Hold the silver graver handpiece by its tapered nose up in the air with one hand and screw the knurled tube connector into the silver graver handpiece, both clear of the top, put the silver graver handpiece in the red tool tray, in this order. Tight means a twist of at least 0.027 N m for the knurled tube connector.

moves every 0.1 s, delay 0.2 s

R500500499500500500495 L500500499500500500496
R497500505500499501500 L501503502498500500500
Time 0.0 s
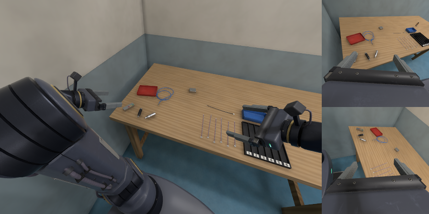C547 R569590317452555568563467571110e581538204 L449598354563551559571493430110e462533272

R493499513499497502487 L503508507495499500486
R488499525498494503500 L507516514490498500500
R483501534497491504491 L511524520485497500491
R478503539497489505500 L514529523482496501500
R476504539497489506491 L515531524482496503491
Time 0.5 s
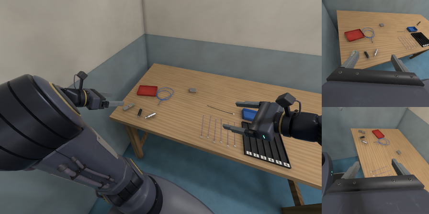C547 R565590327444555562558472577088e583537217 L451605359562558552572483433087e458533275

R475506538498490507500 L517531525482496504500
R473508537498490507492 L519531525482496505491
R472510535498490507500 L520530524483496507500
R472512532499490508491 L521530523484495509490
R470514531499490509500 L524530524484495510500
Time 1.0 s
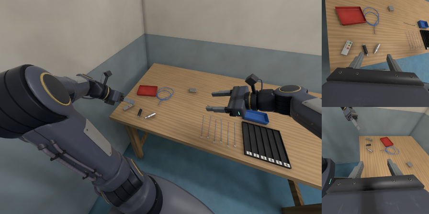C546 R548591348427550547544482588071e583537247 L458618374554578533578469447069e444533289

R470515529498491509491 L525528524485495511490
R470516527498491510500 L527527524487495512500
R470518525499491511491 L529526524488495514490
R473518521499492510500 L528523522490495513500
R479515515499495508500 L523516518494496511500e518513535
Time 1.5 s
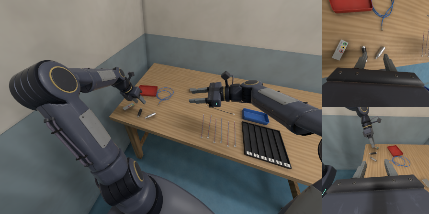C546 R532600364412537531530492595044e583550273 L472634387534593514588474461039e437542311

R484510510500496506500 L518511512496497509500e532504525
R485510509500496506491 L518510511496498508491e545501522
R483513510500496507500 L521510514497498509500e556502521
R481516511499495508500 L525510516498497510500e565506519
R480516510499495508497 L527509516498497511496e569510516
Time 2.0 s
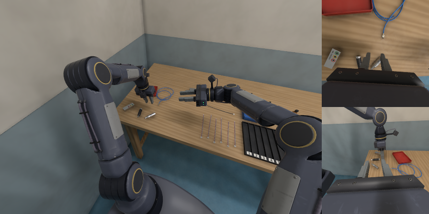C546 R521607372406526522522497598035e582563286 L483642396516599505594487468030e456546326

R482514508499496507500 L524507514499498510500e561513512
R488510506500497506500 L517504510500499507500e544512507
R493505502 L509502504500499504500e525509504
R498502500 L504500501
hold
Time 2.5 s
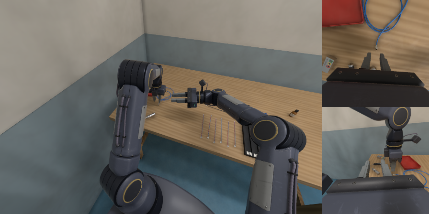C547 R513614376402515514515500599032e579575295 L494646402501600503596500472026e482551331

R500499498
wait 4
R500498498 L500498498
L500498497
hold
R501499498
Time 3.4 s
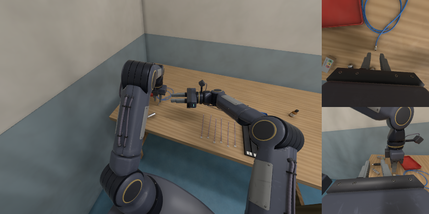C547 R513614376402515515515500599032e579575295 L494645402501600503596500472026e482551331

hold
L500500499500500500497
L500507498e507504503
L500516497500499500500e512507504
L500519497e515508504
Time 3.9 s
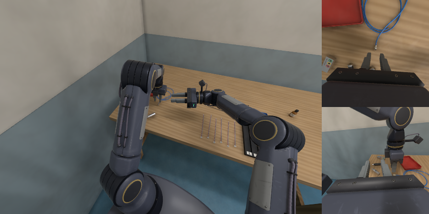C547 R513614376402515515515500599032e579575295 L494645402501600503596500472026e482551331

L500518497e515509504
L501514498e513508504
L501512499500499500496e510508504
L500509500e508507504
L500506500e507506503
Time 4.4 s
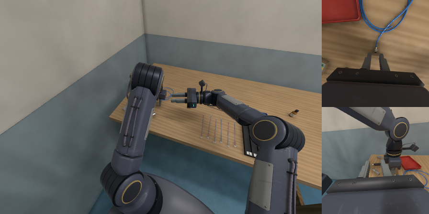C547 R513614376402515515515500599032e579575295 L494655401501600503596500473021e490555333

L501502500e505504502
hold
L500499499
L500499499501500500479
hold
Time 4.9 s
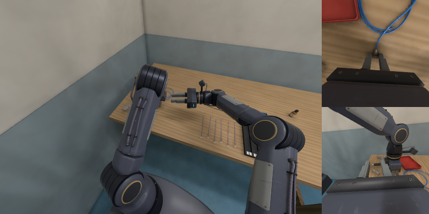C547 R513614376402515515515500599032e579575295 L494658402501600503597500474021e492557334

hold
hold
hold
hold
hold
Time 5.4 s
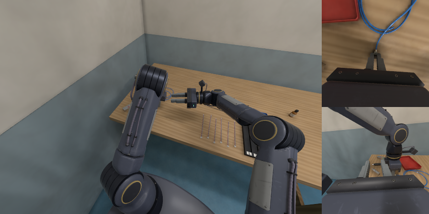C547 R513614376402515515515500599032e579575295 L494658402501600504597500474008e492557333

hold
L500487498500501500500
R499499499 L500476497500502500500
L501473495501508500500
R499500499 L502478492502514499500
R499500500 L503484490502517499500
L503488490502518499500
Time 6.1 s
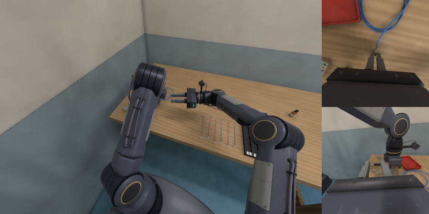C547 R513614376402515515515500599032e579575295 L494649401502600505594500466008e489551329

R498500499 L503491491502518499500
R498500499 L502491491502518499500
R498500500 L503491489502519499500
R498500500 L503491489502518499500
R498500500 L503491490502518499500
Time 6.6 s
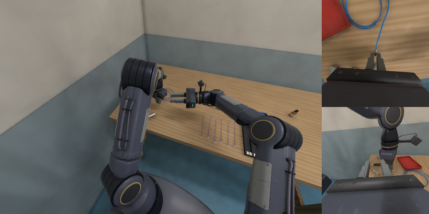C547 R512614376402515515515500599032e578575295 L495644396506600507577500437008e483545324

R497500500 L502491490502518499500
R497500500 L502491490502518499500
R497501500 L503491490502518499500
R497500501 L503490490502518499500
R497500501 L503491489502518499500
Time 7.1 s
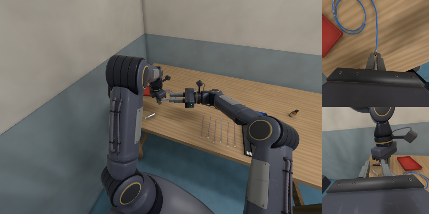C546 R511615377402515515515500599032e577576296 L497640391510599508552502414008e476541319

R497500500 L502491489502518499500
R496501500 L503491490502518499500
R496501501 L503491489501518499500
R496501501 L503491489502518499500
R495501501 L502491490502517498500
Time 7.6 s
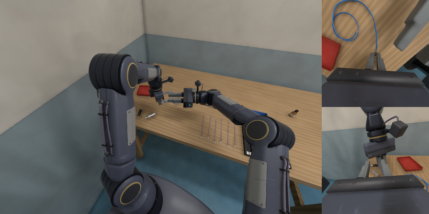C546 R509616378402515515515500599032e576578297 L498635386515599508520505402008e470538315

R495500501 L502492491502515499500
R495500502 L502493492501513499500
R496503501500500501494 L503494493501511499500
R496518500 L501496495501507500500
R496532500500500500486 L501497496501505500500
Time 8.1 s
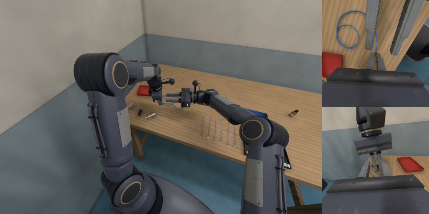C546 R506616380402515515515500599032e574580299 L499631382519598506492508401008e465537312

R495530500
R494520500
R496508499
R499502498
hold
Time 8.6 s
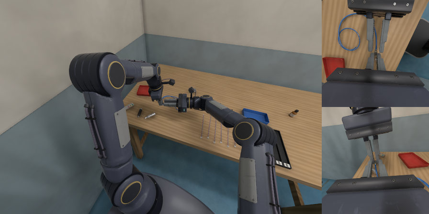C547 R503629380402515514515500599018e573587302 L500631381520598506486509401008e464537312

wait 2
R499500499500500500497
R497500499
hold
R499499499
R500499499500501500485
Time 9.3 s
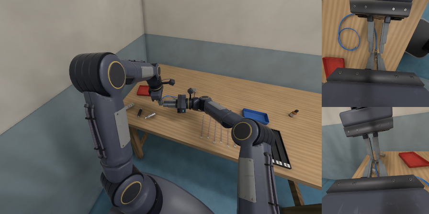C546 R502630380402515514515500599015e573587302 L500631381520598506486509401008e464537312

hold
hold
hold
hold
hold
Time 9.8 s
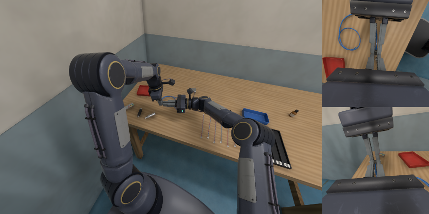C546 R502630380402515515515500599007e573587302 L500631381520598506486509401008e464537312

L500499499500500500511
hold
hold
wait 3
L494500499500499500507
L483502500500498499500
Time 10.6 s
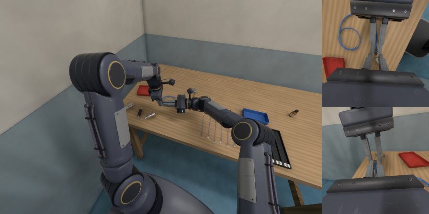C546 R502630380402515515515500599007e573587302 L500631381520598506486509401019e464537312

L476505498500495497500
L477508495500490494500
L482509493500486492503
L484509492500484491500
R500499499512498498500 L485508492500484492500
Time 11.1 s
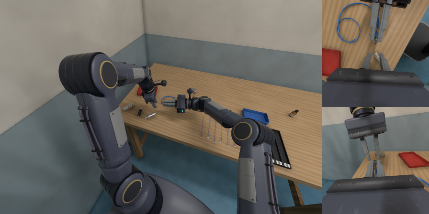C546 R502630380402515515515500599007e573587302 L489634380526596508501509400029e458536310

R500499499531495495500 L484508491500484492500
R501499498545493493500e502503501 L485509491500485492500
R501499498550492493500 L485509492500485491500
R500499498550492493500 L486508492500486492503
R500499499550493492500 L486507492500486492500
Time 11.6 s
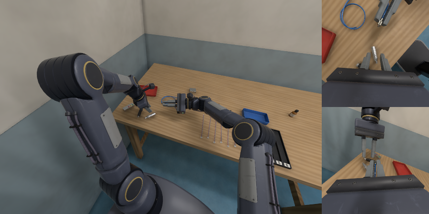C546 R502630380402515515506454589007e574587302 L482639376536592516527506404029e453536306

R501499499550493492500 L488506493500488493500
R501499499551492492500 L489505494500490494500
R500499499551492492500 L493504495500492496500
R500499499551492493500 L495503497500495497500
R501499498551492493500 L497501497500497499500
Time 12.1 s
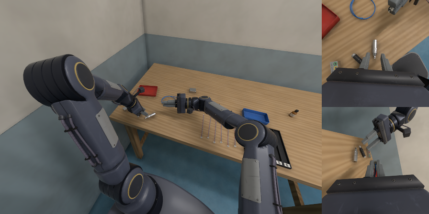C546 R502630381402515515487402517007e577589302 L475643374543587525548501412032e449536304

R501499498549493492500 L499500498
R500499498539494494500e502503500
R500499499520497497500 L500499499500500500500
hold
hold
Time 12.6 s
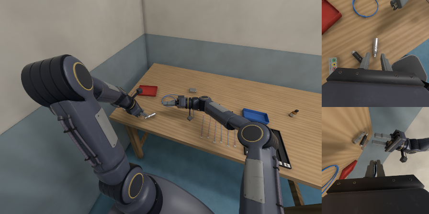C546 R502630381402515515479424438007e580592302 L474643373544586527552500415032e448536304

hold
hold
hold
L504509501
L507518503500500500497
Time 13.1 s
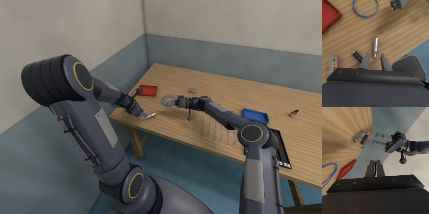C546 R502629381402515515479424438007e580592301 L474643373544586527552500415032e448536304

L507521503
L506518503
L505514502
L504511501
L503509500
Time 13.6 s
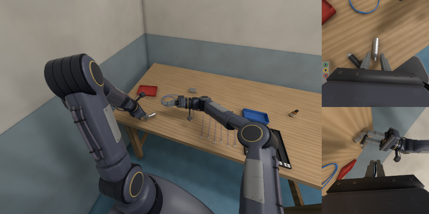C546 R502630380402515515479424438007e580592301 L477653375544586526552500415029e451538312

L503507500
hold
hold
hold
L500499499500500500471
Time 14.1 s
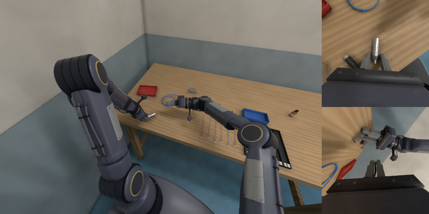C546 R502629380402515515479424438007e580592301 L478656376544586527552500415029e451541316

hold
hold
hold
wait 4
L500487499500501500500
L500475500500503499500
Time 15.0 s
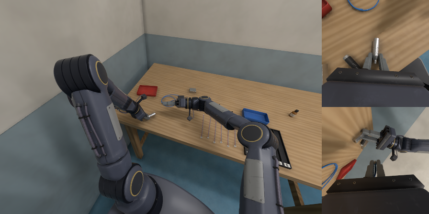C546 R502629380402515515479424438007e580592301 L478656376544586526552500415019e451541316

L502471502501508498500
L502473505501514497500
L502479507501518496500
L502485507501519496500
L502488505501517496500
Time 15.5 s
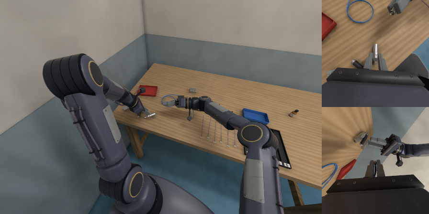C546 R502629381402515515479424438007e580592302 L479644378551584519535499406002e451539312

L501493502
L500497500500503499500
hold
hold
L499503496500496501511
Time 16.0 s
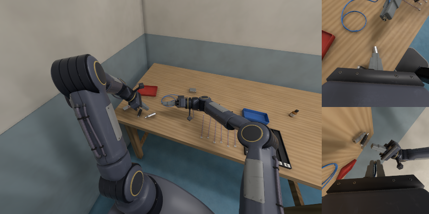C546 R502629380402515515479424438007e580592301 L479641380557582510520499402000e451540315

L497506494500491502520
L497507493500489503500
L497507494500490503529
L497507494500491503500
L497507494500491503507
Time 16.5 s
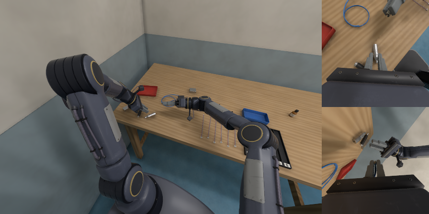C546 R502629380402515515479424438007e580592301 L478644378552584517533499406028e450539312

L498509495500492502500
L499511496499493502496
L501514497499495501500
L503515499500498501495
L504514500
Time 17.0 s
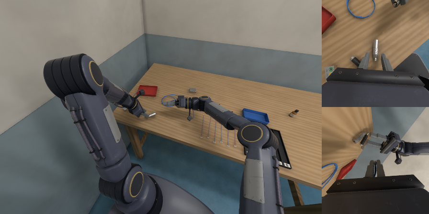C546 R502629381402515515479424438007e580592301 L477650376546586523545500411035e451539313

L504512500
L503508500
L502506500
hold
hold
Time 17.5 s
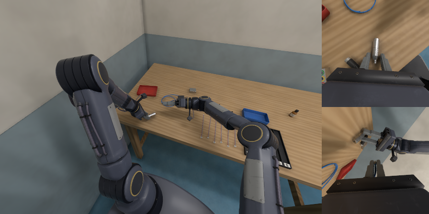C546 R502629380402515515479424438007e580592301 L478656376546586523546500411030e452541318

hold
L500499499500500500470
hold
hold
hold
hold
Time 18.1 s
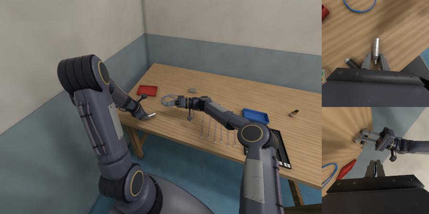C546 R502629380402515515479424438007e580592301 L478656377546586523546500411019e452542318

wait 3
L501489499
L501478499501502499500
L501471502501507498500
L501471504501513497500
L501477506500516496500
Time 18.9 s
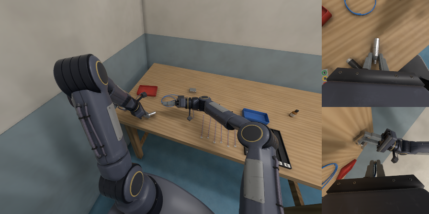C547 R502629380402515515479424438007e580592301 L479651377547585523544500410019e451539313

L502482506501517496500
L502486506501517496500
L502486505501517496500
L501486505501518496500
L502486505501517496500
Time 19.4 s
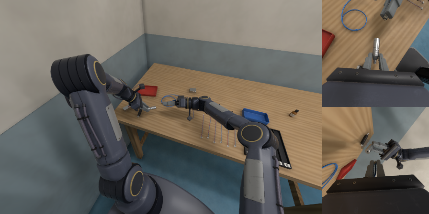C547 R502629380402515515479424438007e580592301 L479640380557582508515499401019e451541317

L505487505500515496500
L508487503500513496500
L513490500501509498500
L514493498501504499500
L510496498
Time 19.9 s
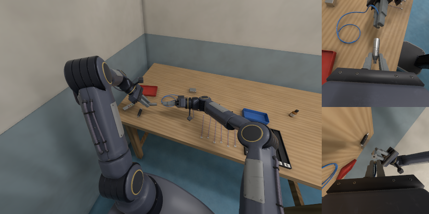C547 R502630380402515515479424438007e580592301 L481634383562578493489500401019e452544322

hold
L501499499
hold
hold
R497499498
R495500498
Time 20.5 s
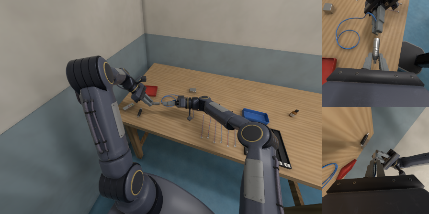C547 R502629380402515515479424438007e580592301 L485633383563577491485500401019e453544322

R494500499
R496500499
R498499499
R499499499
R498499499
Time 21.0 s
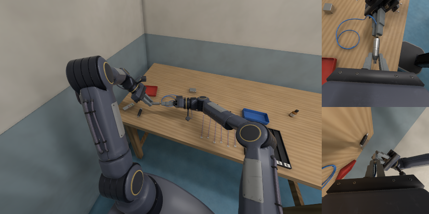C547 R500630380402515515479424438007e579592302 L485633383563577491485500401019e453544322

hold
R498499499
R498499499
hold
hold
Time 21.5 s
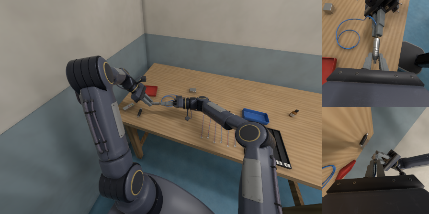C547 R499630381402515515479424438007e578592302 L485633383563577491485500401019e453544322

R499499498478503503500
R499499498455507507500
R499499499445509508500
R499499499445508508500
R499499499444508509500
R499499498445509509500
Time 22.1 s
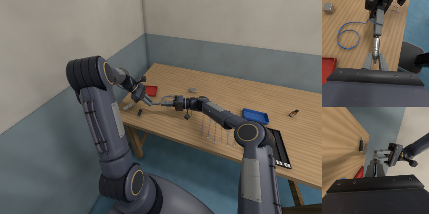C547 R499630381402515515484401496007e576590302 L485633383563577491485500401019e453544322

R499499498445509508500
R499499498443509509500
R499499499444508509500
R499499499444508509500
R499499498444508508500
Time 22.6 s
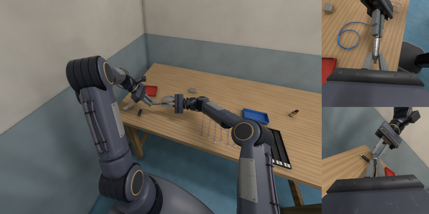C546 R499630381402515515505445583007e573588302 L485633383563577491485500401019e453544322

R499499498444509508500
R500499498446509508500e492496501
R500499499445508509500
R500498499446508508500
R500498499448508508500
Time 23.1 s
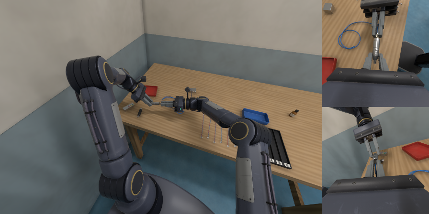C547 R499630380402515515520543588007e570586303 L485633383563577491485500401019e453544322

R500498498468505505500
R501499498
hold
R501499499500500500500
hold
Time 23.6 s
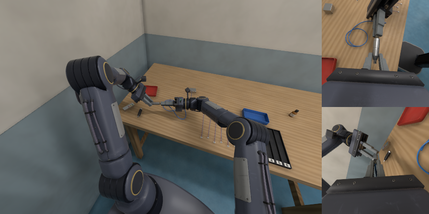C547 R500630380402515515520586546007e569586302 L485633383563577491485500401019e453544322

hold
R501499499500500500510
R501499499500500500507
hold
L500499498500501500500
R500499498504500499500
R500499498523497497500
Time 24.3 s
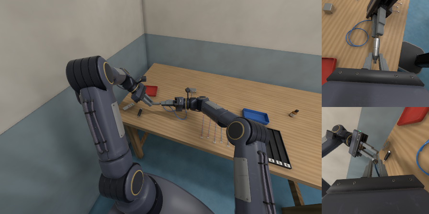C547 R500630381402515515520587546015e569586303 L485633383563577491485500401019e453544322

R500499498543493494500
R500499499552492492500e502503501
R500499499555492492500
R500499499555492492500
R501500499556492491500
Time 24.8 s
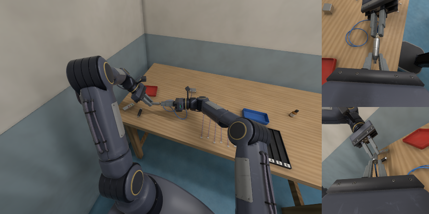C547 R499630380402515515520541589014e570586302 L485633383563577491485500401019e453544323

R500498498556492491500
R500499498555491492500
R500499499554491492500
R500499499555492492500
R500499498556492491500e504503500
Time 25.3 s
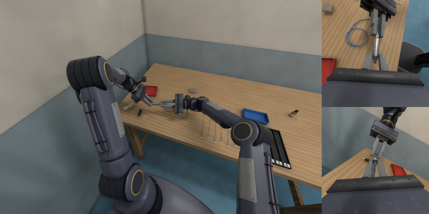C546 R499630381402515515502435576015e574589302 L485633383563577491485500401019e453544323

R500500498556491491500
R500499498555491491500
R500499499555492492500
R500499499556492492500
R500499499551492492500
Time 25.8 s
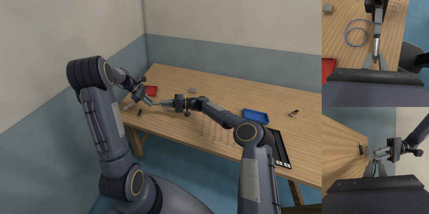C547 R499630380402515515484402493015e576590302 L485633383563577491485500401019e453544323

R500498498533495495500
R500498498512498498500
R501499499
R501499499500500500485
hold
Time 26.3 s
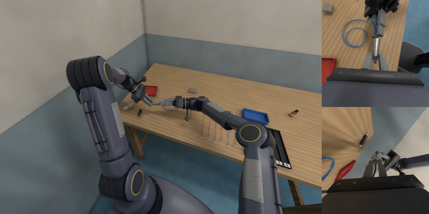C547 R499630381402515515479425438015e579592302 L485633383563577491485500401019e453544323

hold
hold
hold
R500499499
hold
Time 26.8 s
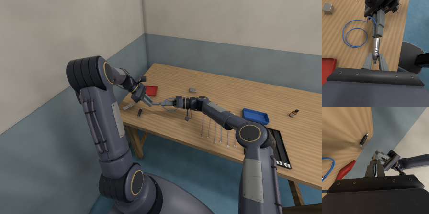C547 R499630381402515515479424438007e579593302 L485633383563577491485500401019e453544323

hold
R500499499477504504500
R500499499455507507500
R500499498445508508500
R500499498445508508500e489493501
R500499499445509509500
R500499499445508509500
